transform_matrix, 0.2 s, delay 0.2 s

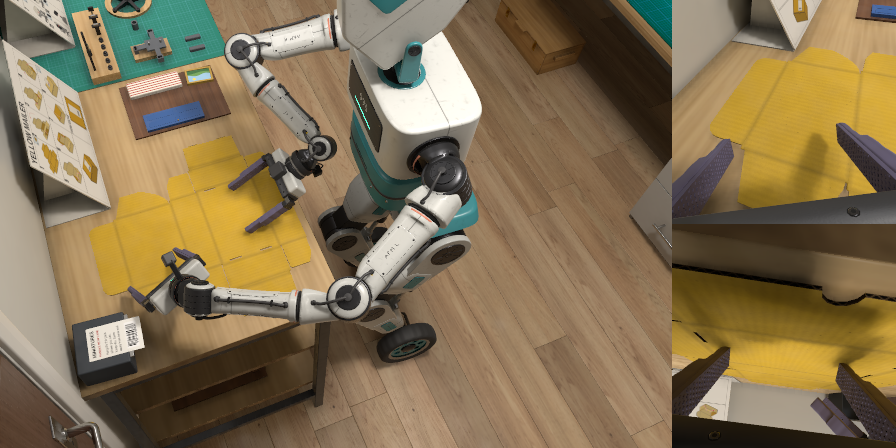R 435 -29 19, 83 7 -55, -8 100 0, 128. L 671 110 45, 34 -69 -64, -87 -49 8, 124. Base. Camera 552 903 1424, -20 -49 -85, -95 30 5
right matrix: -0.552 -0.083 0.830 0.435 -0.046 0.997 0.069 -0.029 -0.832 0.000 -0.554 0.019; gripper: 0.128
left matrix: 0.368 -0.867 0.336 0.671 -0.527 -0.492 -0.693 0.110 0.766 0.078 -0.638 0.045; gripper: 0.124
base: 0.000 0.000 0.000

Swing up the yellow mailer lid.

right matrix: -0.574 -0.084 0.815 0.433 -0.050 0.996 0.067 -0.031 -0.818 -0.002 -0.576 0.010
left matrix: 0.365 -0.866 0.341 0.672 -0.529 -0.494 -0.690 0.112 0.766 0.071 -0.639 0.034
